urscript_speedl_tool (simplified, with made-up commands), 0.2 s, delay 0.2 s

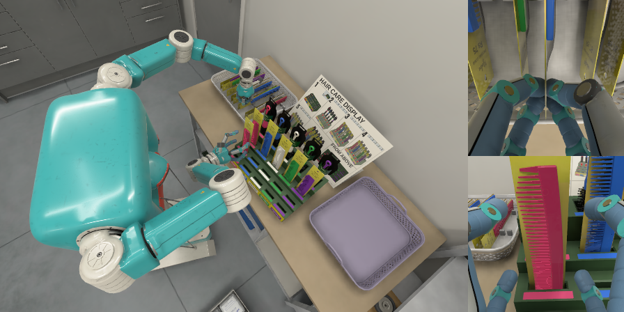R 56 809 484, 79 5 62, 39 73 -56, 83, tips 0 -48 123, 48 0 123, 0 48 123, -48 0 123. L 85 909 786, 0 100 -1, 98 -1 -21, 0, tips 0 6 122, 6 0 122, 0 -6 122, -6 0 123. Base. Camera 981, 3 89 46, 100 -4 0

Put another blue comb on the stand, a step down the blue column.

right: speedl(in_tool([0.132, -0.096, -0.029, -0.31, -0.30, 1.71]), a=5)
right: rq_move(77)
right: set_thumb([0.000, 0.000, 0.000])
right: set_index([0.000, 0.000, 0.000])
right: set_middle([0.000, 0.000, 0.000])
right: set_ring([0.000, 0.000, 0.000])
left: speedl(in_tool([-0.043, 0.008, -0.260, -0.03, -0.12, 0.09]), a=5)
left: rq_move(255)
left: set_thumb([0.000, 0.000, 0.000])
left: set_index([0.000, 0.000, 0.000])
left: set_middle([0.000, 0.000, 0.000])
left: set_ring([0.000, 0.000, 0.000])
set_base([0.000, 0.000, 0.00])
